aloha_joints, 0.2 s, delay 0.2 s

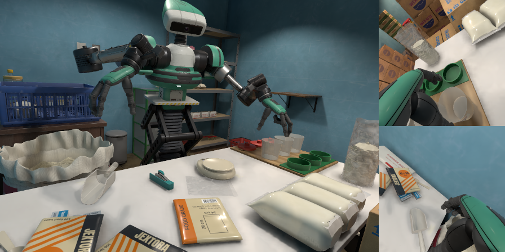R joints 71 64 -59 97 41 -100 96, 549 -439 967, 9 0 -100, 30 -95 3, 90, tips 15 -6 125, 21 100 125, 4 99 125, -12 100 122, -28 100 105. L joints 48 33 -42 100 20 -90 58, 582 190 878, -1 0 -100, -93 -36 1, 96, tips 15 12 123, 23 -106 124, 6 -106 125, -10 -40 66, -21 -39 60. Torso joints 245. Base. Camera 1207 -572 1083, -85 49 -22, 48 87 7
[0.844, 0.578, -0.731, 1.737, 0.341, -1.575, 1.012, 1.00, 0.015, 0.012, 0.123, 0.023, -0.106, 0.124, 0.006, -0.106, 0.125, -0.010, -0.040, 0.066, -0.021, -0.039, 0.060, 1.245, 1.124, -1.027, 1.691, 0.708, -1.743, 1.680, 0.94, 0.015, -0.006, 0.125, 0.021, 0.100, 0.125, 0.004, 0.099, 0.125, -0.012, 0.100, 0.122, -0.028, 0.100, 0.105, 0.245, 0.000, 0.000, 0.000]

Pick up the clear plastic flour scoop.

[0.844, 0.576, -0.731, 1.734, 0.338, -1.572, 1.014, 1.00, 0.015, 0.012, 0.123, 0.023, -0.106, 0.124, 0.006, -0.106, 0.125, -0.010, -0.040, 0.066, -0.021, -0.039, 0.060, 1.261, 0.993, -1.067, 1.477, 0.647, -1.825, 1.911, 0.94, 0.015, -0.005, 0.124, 0.021, 0.100, 0.125, 0.004, 0.099, 0.125, -0.012, 0.100, 0.122, -0.028, 0.099, 0.105, 0.245, 0.000, 0.000, 0.000]
